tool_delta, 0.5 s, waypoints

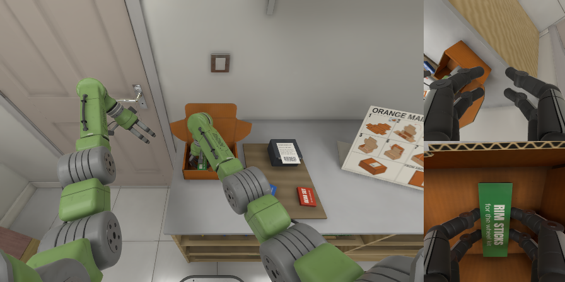R -43 704 489, 0 100 0, -100 0 0, 37, tips 18 -25 146, 18 28 146, -18 27 146, -18 -26 146. L -273 561 527, 50 86 0, -61 36 71, 30, tips 19 23 146, 18 -23 147, -18 -24 147, -18 23 147. Base. Head 0 48. Camera 1571, 0 75 67, 100 0 0

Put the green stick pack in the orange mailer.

R500500501500500500518t500490500i500509500m500509500r500490500 L500500500500500500501t500500500i500500500m500500500r500500500 B500500500
